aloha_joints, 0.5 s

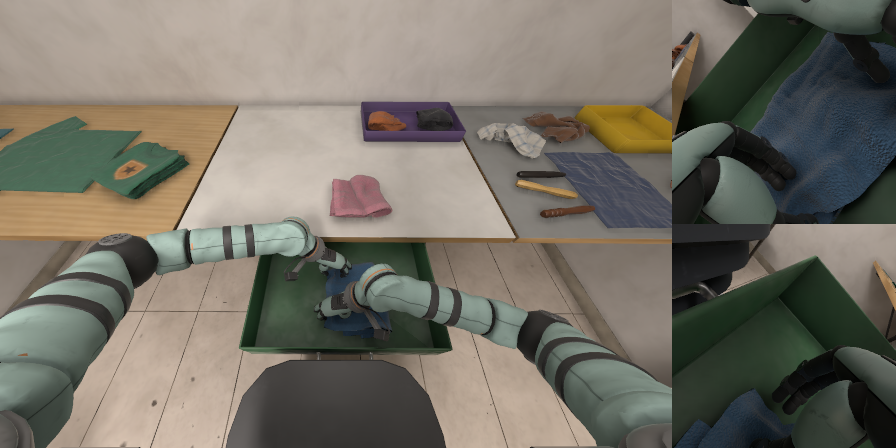R joints 35 33 -61 116 67 -70 4, 299 6 725, 0 0 -100, 2 100 0, 33, tips 13 17 104, 18 62 105, 3 62 105. L joints 62 38 -77 94 91 -47 -17, 415 4 725, 0 0 -100, 2 100 0, 31, tips 13 -17 104, 18 -61 105, 4 -61 105. Torso joints 216. Base. Head 0 45. Camera 155 0 1328, 58 0 -81, 0 -100 0
[1.081, 0.655, -1.352, 1.644, 1.588, -0.820, -0.295, 0.39, 0.013, -0.017, 0.104, 0.018, -0.061, 0.105, 0.004, -0.061, 0.105, 0.617, 0.578, -1.072, 2.023, 1.164, -1.226, 0.062, 0.41, 0.013, 0.017, 0.104, 0.018, 0.062, 0.105, 0.003, 0.062, 0.105, 0.216, 0.000, 0.000, 0.000, -0.001, 0.787]

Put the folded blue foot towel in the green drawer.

[1.089, 0.666, -1.349, 1.662, 1.591, -0.828, -0.281, 0.40, 0.013, -0.017, 0.105, 0.018, -0.061, 0.105, 0.003, -0.061, 0.105, 0.627, 0.578, -1.070, 2.034, 1.172, -1.238, 0.077, 0.40, 0.013, 0.017, 0.104, 0.018, 0.061, 0.105, 0.004, 0.063, 0.105, 0.216, 0.000, 0.000, 0.000, -0.002, 0.788]
